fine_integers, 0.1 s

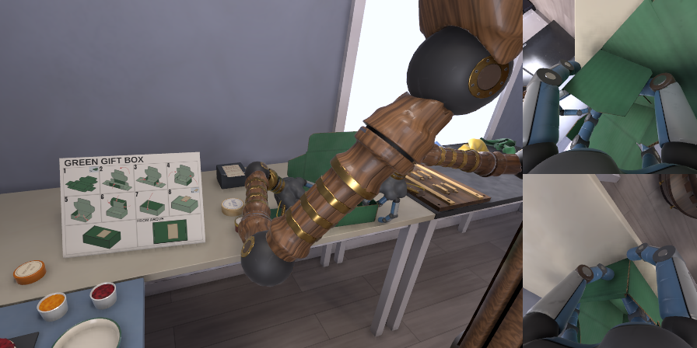R 504 -92 44, 33 3 -94, -8 100 0, 3, tips 0 -2 172, 55 0 179, -2 20 176, -114 2 177. L 563 132 50, -5 -81 -58, 3 58 -82, 53, tips 0 43 177, 83 1 184, 0 -30 179, -103 0 181. Base. Camera -239 662 632, 84 -32 -44, -34 -94 4
50370,-9224,4369,-1154,27965,261,275,0,-244,17233,5479,3,17928,-188,1991,17553,-11395,224,17747,56304,13237,5040,-815,-27658,14313,5311,0,4290,17746,8310,102,18367,-18,-2981,17901,-10275,-1,18060,0,0,0

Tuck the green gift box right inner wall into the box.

50450,-9099,4012,-943,28021,263,0,0,-1644,17633,6480,3,17828,134,352,16780,-10889,-281,17952,56175,12990,4607,-937,-27547,14401,6650,0,5671,18122,7467,45,18414,-18,-2973,17905,-9697,-217,18241,-6,-3,-3
